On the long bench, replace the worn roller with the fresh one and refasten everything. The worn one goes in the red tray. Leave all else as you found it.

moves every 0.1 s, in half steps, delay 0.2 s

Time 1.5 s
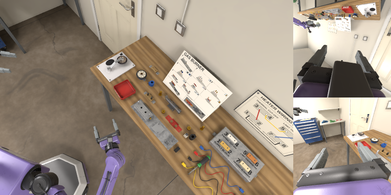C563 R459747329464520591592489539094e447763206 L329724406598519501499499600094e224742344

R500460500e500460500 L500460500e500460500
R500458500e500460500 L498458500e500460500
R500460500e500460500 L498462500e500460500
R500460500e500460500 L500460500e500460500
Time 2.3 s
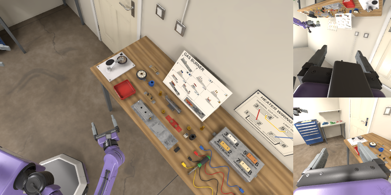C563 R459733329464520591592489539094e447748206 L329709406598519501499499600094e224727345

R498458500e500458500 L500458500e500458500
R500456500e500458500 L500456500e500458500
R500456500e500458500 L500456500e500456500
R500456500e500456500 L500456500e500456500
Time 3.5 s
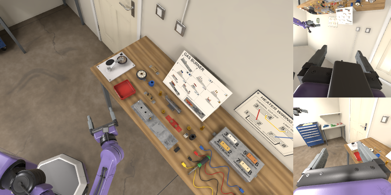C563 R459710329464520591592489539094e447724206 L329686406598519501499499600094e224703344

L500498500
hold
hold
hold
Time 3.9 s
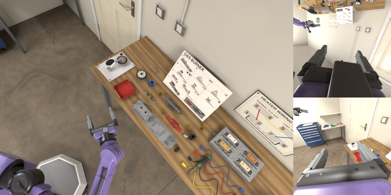C563 R459709329464520591592489539094e447724206 L329685406598519501499499600094e224703344

L500498500
L504494499502500498500
L510488498503502493500
L518482497502502488500
R500500500 L524472498503502483500
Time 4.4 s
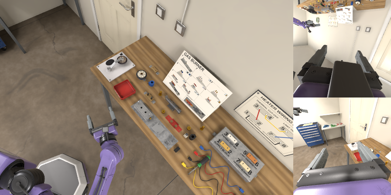C563 R459709329464520591592489539094e447724206 L330684406599516501499498600094e224703345

L531464501505500479500
L535458504508498474500e512488510
L540456509507494470500e514486512
L543456517505490469500e516486513
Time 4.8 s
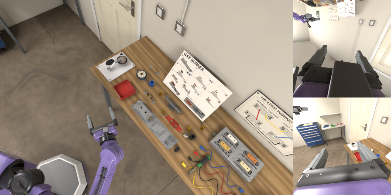C563 R459709329464520591592489539094e447723206 L336677406600502501499495600094e226702346

L543458527503486467500e519490517
L545466537501480469500e521490519
L544480547498474476500e524490520
L546498555493468483500e526490520
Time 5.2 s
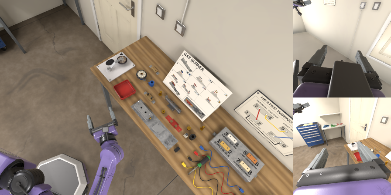C563 R459709329464520591592489539094e447723206 L344670411598482511487494599094e229699350

L546520559488464492500e528490522
L549548561485462505500e532490523
L552578558481462517500e535492525
L551608550479466530500
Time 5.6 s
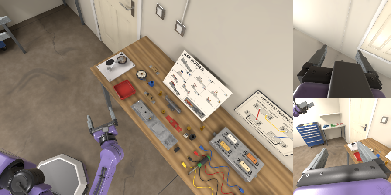C563 R459709329464520591592489539094e447723206 L353675423592481535465502594094e235697354

L547636537475472543500e535500525
L536654522476480553500e532502523
L522664510479490558500e528508522
L503664506484500562500e521514519
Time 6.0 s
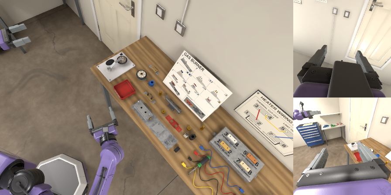C563 R459709329464520591592489539094e447723206 L361697429586507550450504586094e242696358

L486660502488506561500e517522517
L475652498492514558500e513528516
L468642491493522554500e508528513
L466630481492528548500e506528511
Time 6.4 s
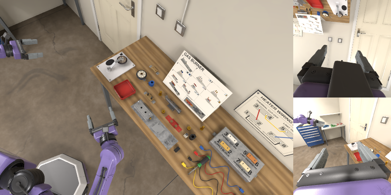C563 R459709329464520591592489539094e447723206 L359731430576547544454491589094e245700362

L469620471491534542500
L471610460490538536500
L472596456489540528500
L476582451488540522500
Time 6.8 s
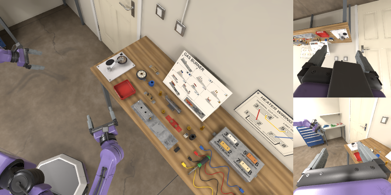C563 R459709329464520591592489539094e447723206 L354753424568569524479487597094e246706364

L480568451487538516500
L484556452488536512500
L486546456489534508500
L487536462492530503500
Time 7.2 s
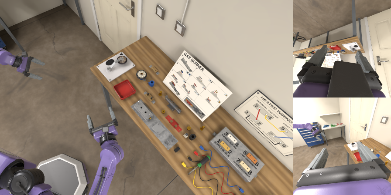C563 R459709329464520591592489539094e447723206 L350766414564577502504494600094e247710365

L490528467492524501500
L491520473494520499500
L495514481496514499500
L496506488498508498500
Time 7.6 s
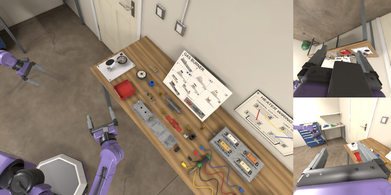C563 R459709329464520591592489539094e447723206 L348771408563577488520499598094e247713366

L499502494498504500500
hold
L500500500
hold
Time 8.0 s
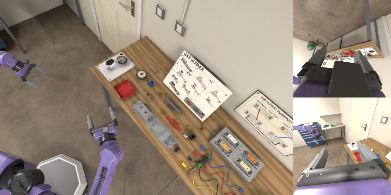C563 R459709329464520591592489539094e447723206 L348772407563577486522500597094e247714366

hold
R500498500
R500492500504502501500
R504478499511504502500
R508462499521506505500
R513444496529510505500e487508486
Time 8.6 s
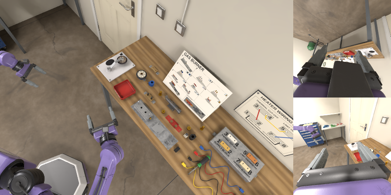C563 R459707329465517592592489537094e447724205 L348772407563577486522500597094e247714366

R521430490538518508500e480510479
R532418483542524511500e478510479
R546412472547532512500e474516478
R562410461547540514500e469518475
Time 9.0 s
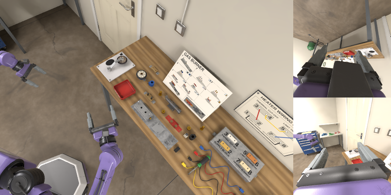C563 R463695328474494596596486525094e444726203 L348772407563577486522500597094e247714366

R580420448546550519500e465522473
R595436435540558524500e463528476
R607460423531564529500e459532474
R609492415518566534500
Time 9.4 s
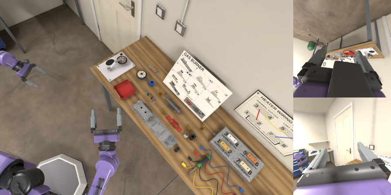C563 R474681320500468595600492497094e438729198 L348772407563577486522500598094e247714366

R607528411505566540500e454536477
R595564411494562546500e452540480
R574604421478552552500e453542486
R553636432467540558500e455540487
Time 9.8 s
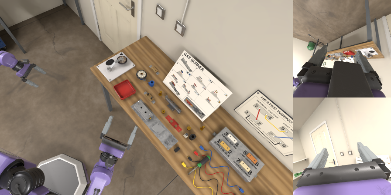C563 R497683302552467579586519452094e429735193 L348772407563577486522500597094e247714366

R536666451460526566500e467538495
R521692470457514570500e480538503
R502698489450502565500e498534512
R484688503440490551500e513526516
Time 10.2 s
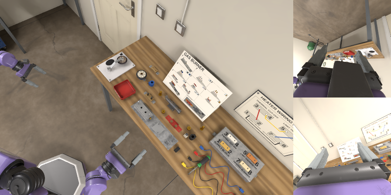C563 R505712292572510569562535430094e422743192 L348772407563577486522500597094e247714366

R469668511431480534500e523516516
R461644511429472522500e532506519
R454622506434468517500e530504519
R453602500443468514500e525502516
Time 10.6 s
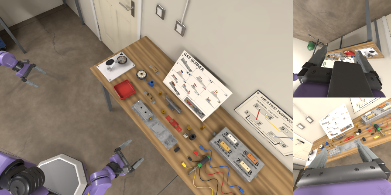C563 R501742293559550563560524424094e425747195 L348772407563577486522500598094e247714366

R457582497453472512500e523502514
R463564496464476512500e518500511
R471546497473480511500e516500510
R479530495481486507500e509500507
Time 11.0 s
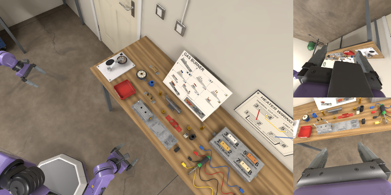C563 R492762293541577550575503434094e429748198 L348772407563577486522500598094e247714366

R488516498490492504500
hold
hold
hold
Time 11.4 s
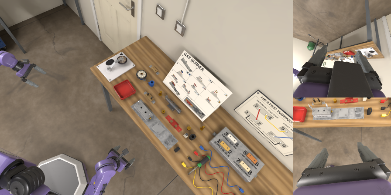C563 R489766293535582546579500439094e430748199 L348772407563577486522500598094e247714366

B501500497
B505500489
B512500475
R502500500 L504502501 B518499461
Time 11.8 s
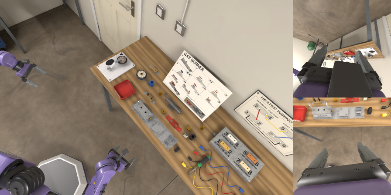C563 R490766291536582545578500438094e430748199 L349772408562577485523500597094e249714367

R504502501498500500500 B524499449
B528498440
R504502499 L504500501 B532498432
B534498427
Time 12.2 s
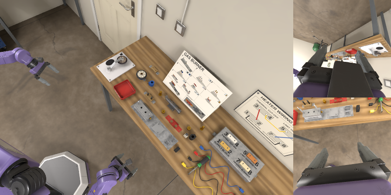C563 R497766277542582539569500427094e424748193 L375772412560577476537500593094e269714387

B535498426
R500500498 B535498425
R500500498 B534498428
B531498434
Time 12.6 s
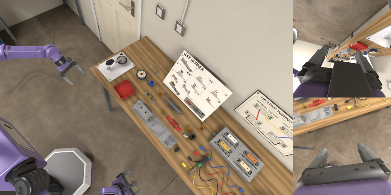C563 R503766252549582529551500414094e413748188 L414772412553577464557500582094e306714410

B527498443
B522499453
R498498500 L496498499 B516499466
B510499479
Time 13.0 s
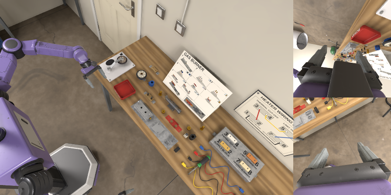C563 R505766232554582520535500406094e404748185 L445772405545577455570500571094e338714423

R496498503 L494498501 B505499492
R496498503 B509499499
B520499501
L503502504 B535500502
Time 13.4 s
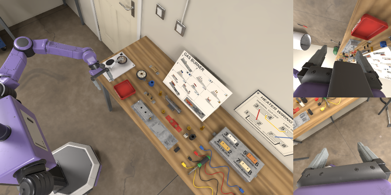C563 R505766229555582518531500405094e404748185 L452771403544577453573500568094e346714425

B547500503
B555500503
B560500501
B561500502
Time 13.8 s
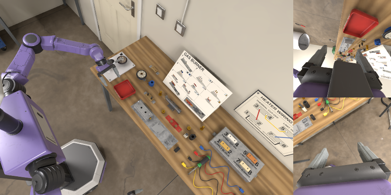C563 R524766242554582518531500405094e419748195 L470772416544577453573500568094e361714436

B559500502
B553500501
B544500501
B532500501
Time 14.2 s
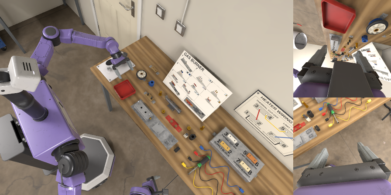C563 R542766255554582518531500405094e440748210 L488772429544577453573500569094e381714450

B518500501
B507500502
B505500510
B511500523
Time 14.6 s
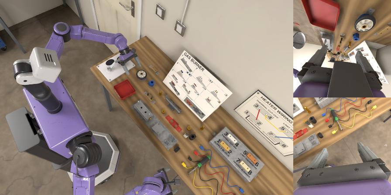C563 R550766261554582518532500405094e449748215 L495772435544577454572500569094e388714455

R505500505 L501502504 B519500539
B526501552
R508502511 L504506510 B531502563
B534502571
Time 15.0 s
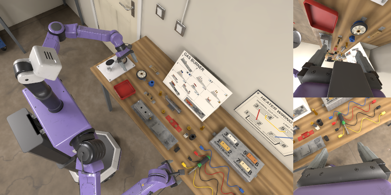C563 R564766286551582525544500410094e465748225 L487772451550577460563500578094e380714458

R496498503 B536502574
B537503576
L498500500500498500500 B536503576
B534503571
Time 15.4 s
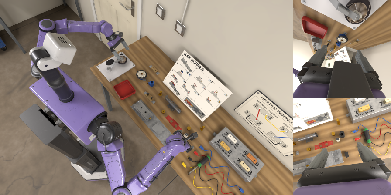C563 R578766326546582534560500420094e497748252 L471772474557577470547500588094e364714461

B531502562
L498498498 B526502553
R497498494 B520501541
R499498492 L501498496 B514501528
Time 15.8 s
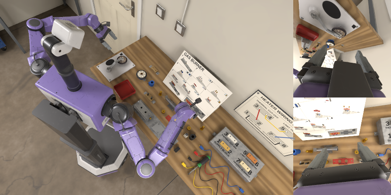C563 R584766374538582543575500434094e519748280 L449772496562577483527500596094e348714459

B507501513
R501500492 L503498495500502500500
hold
hold
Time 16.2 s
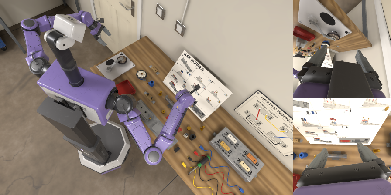C563 R584766381536582544578500437094e524748289 L445772499562577484524500597094e344714459

hold
hold
hold
hold
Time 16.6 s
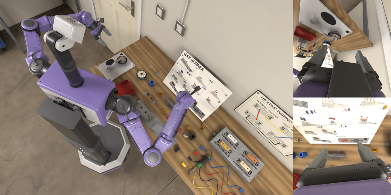C563 R584766380536582544578500437094e523748288 L445772499562577484524500597094e344714459

hold
B500500500
hold
hold
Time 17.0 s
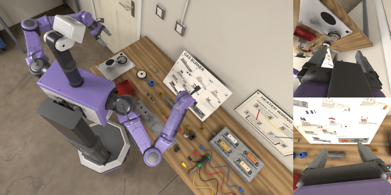C563 R584766380536582544578500437094e523748288 L445772498562577484524500597094e344714459

hold
hold
R508500472498502502460
R515502443495504505460
R522502413491506510466
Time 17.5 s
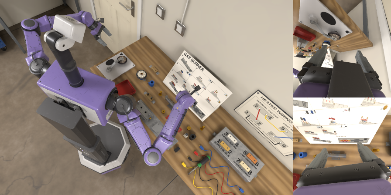C563 R585766379536582544577500437076e523748288 L445772498562577484524500597094e344714459

R527502394489506510500
R531502383490508512500
R531502381490508512500
R531502383488508512500
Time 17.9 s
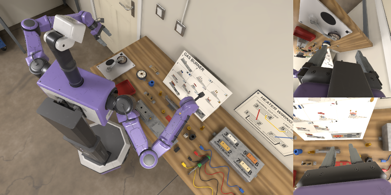C563 R589766361532587538575501434042e516746283 L445772498562577484524500597094e344714459

R531502383488508510500
R531502383488508510500
R531502383488508510500
R531502383488508512500
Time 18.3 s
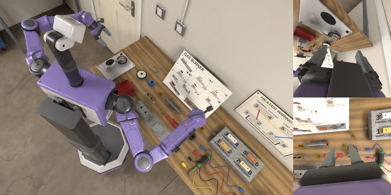C563 R595767341528591531572501430042e512740280 L445772498562577484524500597094e344714459

R531502381488508512500
R531502383488508510500
R531502383488508510500
R529508384488510510500
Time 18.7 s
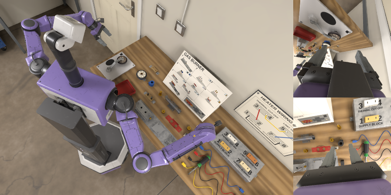C563 R600767318522595523568502427042e512733278 L445772498562577484524500597094e344714459

R527518386486510513500
R527542396488508510500
R524564413491506508500
R515590445
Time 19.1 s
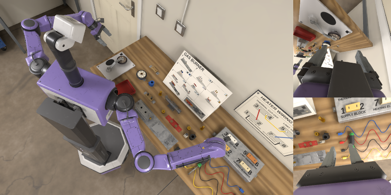C563 R606769296516598514564501423042e515727278 L445772498562577484524500597094e344714459

R508604474
R501596494
R500572500
R500540502
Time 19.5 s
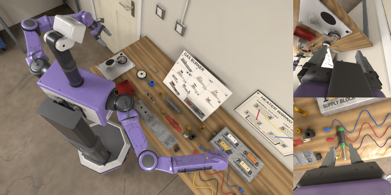C563 R608788287513598512562501422042e517734280 L445772498562577484524500597094e344714459

hold
hold
R498500500
hold
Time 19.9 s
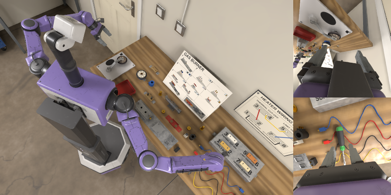C563 R608793287514598511562500421042e517736280 L445772498562577484524500597094e344714459

hold
hold
R500518502
R499538504498504500500
R499554504
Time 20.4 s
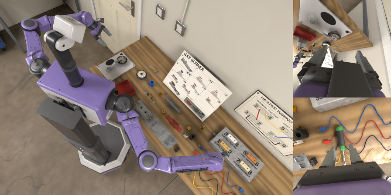C563 R608794287514598511562500421042e517736281 L445772498562577484524500597094e344714459

R499558504500506500500
R498556502
R498548502
R498540500
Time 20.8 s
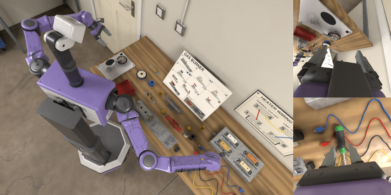C563 R608805288514599510559500420042e517741282 L445772498562577484524500597094e344714459

R500534500
R500522500
hold
hold
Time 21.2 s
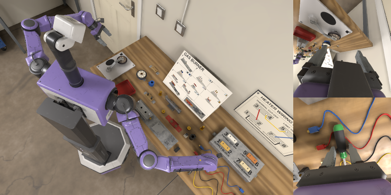C563 R608811288514599510559500419042e517744283 L445772498562577484524500597094e344714459

R500500500500500500470
hold
hold
hold
